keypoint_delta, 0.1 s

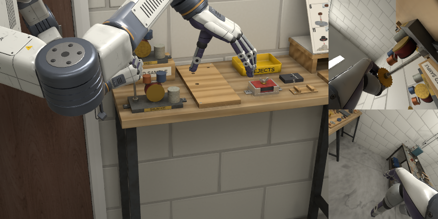R 114 415 994, 0 100 0, 100 0 -10, 96, tips 15 -12 123, 21 106 124, 4 106 125, -13 107 122, -28 104 102. L -103 607 1517, 26 -24 94, -94 17 30, 0, tips 15 -36 123, 17 -50 123, 6 -46 66, -10 -40 61, -21 -40 55. Base. Camera 757, -1 46 89, 100 2 0

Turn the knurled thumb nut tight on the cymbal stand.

R500500500t500500500 L497501501507500498507500497t505472488i505523488m500500498r500499497l500499498 B500500500
